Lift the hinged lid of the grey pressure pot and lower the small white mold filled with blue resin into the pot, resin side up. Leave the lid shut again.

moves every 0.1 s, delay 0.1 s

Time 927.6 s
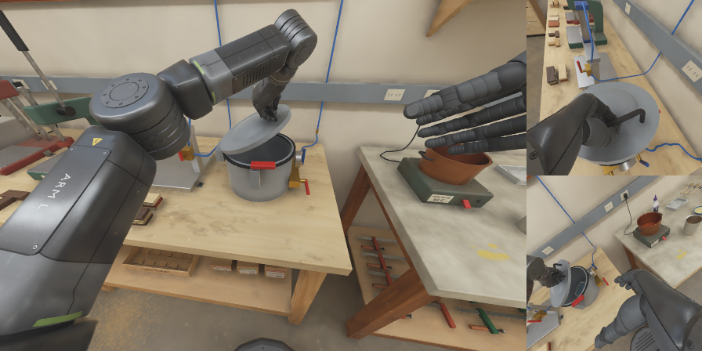C540 R546521299433559545572538559096t515488623i521606624m504606625r487607622l472604602e625522247 L512556390537579549593467482000t516454622i524447625m505455623r487450622l471450609e458530314

L518544498i495516493r501506497
L512537498499500498500t504472485i496514493e504518504
L506530498499500498500t504472485i502517492e499513503
L501522498i503518492r501508496l504502499
L499519497l503500500
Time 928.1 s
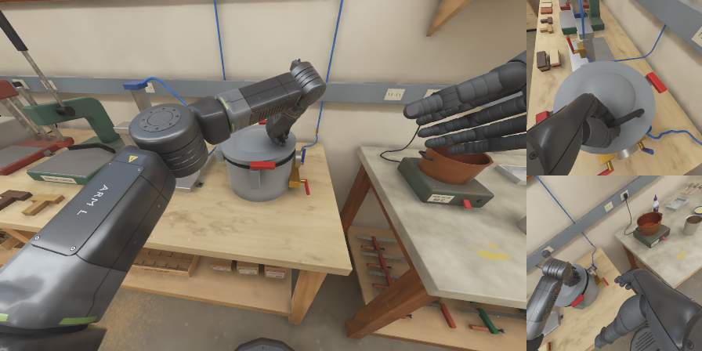C540 R546521299433559545572538559096t515488623i521606624m504606625r487607622l472604602e625522246 L518572390539579548592466481000t515455622i517447625m505456622r487448623l470452609e461537316

L498521497r501506497
L499522497r501505498
L498519497
Lr500502499
hold
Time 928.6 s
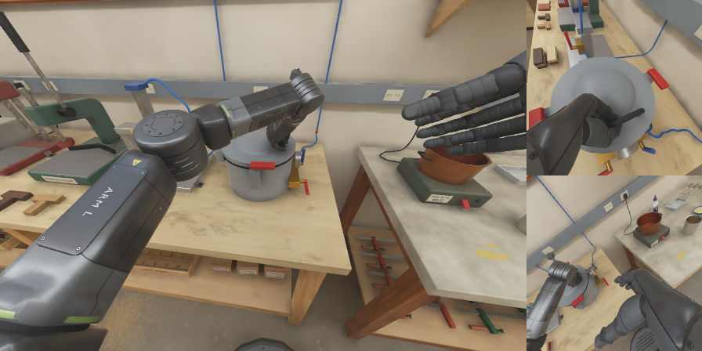C540 R546521299433559545572537559096t515488623i521606624m504606625r487607622l472604602e624522247 L518576391539579548592466481000t516455622i522448625m505456622r489451620l472453608e461539317

hold
L497515497498499498500r499499500
L497509497t503476487i498514493m500501498r499498501l501498501
L497499497t501491495i499503497m499493501r499494502l500492502
L497494497t500505501i500497500m499490502r499493502l500489501
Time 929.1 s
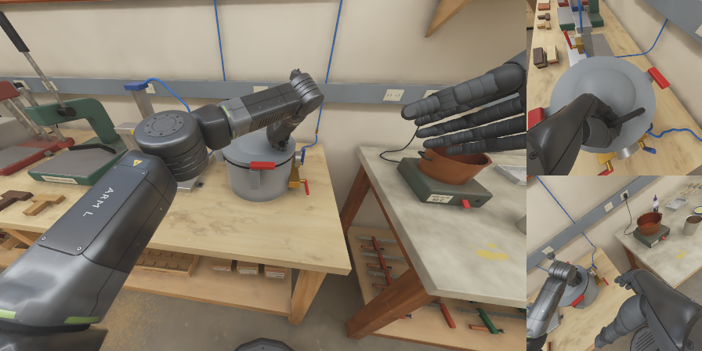C540 R546521299433559545572538559096t515488623i521606624m504606625r487607622l472604602e624522247 L519576390539579547592465481000t516454622i521448625m505456622r489450619l471452609e461539316

Lt499517503i500488501m499480504r499491502l500483501
L495496497t499527504i500485501m499478504r499485501l503476500
Lt499521502m500484501r499486500l505478500
Lt500510501m500489501r499489500l505482499
Lt500501500m500488502r498487500l504487498
